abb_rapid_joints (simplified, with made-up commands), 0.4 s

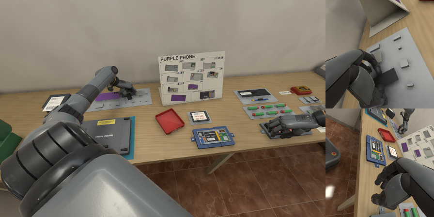R joints 62 39 -43 51 101 -91 -86, 651 -221 100, 0 -1 -100, -24 97 -1, 21, tips 17 28 124, 25 66 125, 6 66 125, -14 66 121. L joints 4 59 8 68 86 -64 -53, 491 613 8, 0 0 -100, -91 42 0, 13, tips 17 -25 108, 26 -65 110, 6 -45 65, -13 -42 58. Torso joints 655. Base. Head 36 49. Camera 113 46 606, 53 38 -76, 59 -81 0
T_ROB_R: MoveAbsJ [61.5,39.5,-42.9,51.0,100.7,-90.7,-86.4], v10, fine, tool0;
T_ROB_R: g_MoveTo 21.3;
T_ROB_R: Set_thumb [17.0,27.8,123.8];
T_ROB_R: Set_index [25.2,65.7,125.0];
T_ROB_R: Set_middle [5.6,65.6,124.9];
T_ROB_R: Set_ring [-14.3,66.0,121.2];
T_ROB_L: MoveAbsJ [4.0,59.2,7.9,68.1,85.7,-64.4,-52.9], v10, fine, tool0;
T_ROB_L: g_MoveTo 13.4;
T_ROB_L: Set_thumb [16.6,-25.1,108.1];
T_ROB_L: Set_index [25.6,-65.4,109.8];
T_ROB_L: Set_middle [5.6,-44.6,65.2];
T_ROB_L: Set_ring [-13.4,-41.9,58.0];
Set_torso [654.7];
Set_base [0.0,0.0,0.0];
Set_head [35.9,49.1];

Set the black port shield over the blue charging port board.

T_ROB_R: MoveAbsJ [61.5,39.5,-42.8,51.1,100.7,-90.7,-86.4], v10, fine, tool0;
T_ROB_R: Set_thumb [17.2,28.6,123.9];
T_ROB_R: Set_index [24.9,65.5,125.1];
T_ROB_R: Set_ring [-14.7,65.8,121.2];
T_ROB_L: MoveAbsJ [-1.5,60.4,10.4,78.9,85.1,-64.5,-45.7], v150, fine, tool0;
T_ROB_L: g_MoveTo 0.0;
T_ROB_L: Set_thumb [17.4,-27.9,106.7];
T_ROB_L: Set_index [25.1,-61.4,107.9];
T_ROB_L: Set_middle [5.6,-44.8,64.8];
T_ROB_L: Set_ring [-13.3,-42.1,57.5];
Set_head [35.8,49.0];
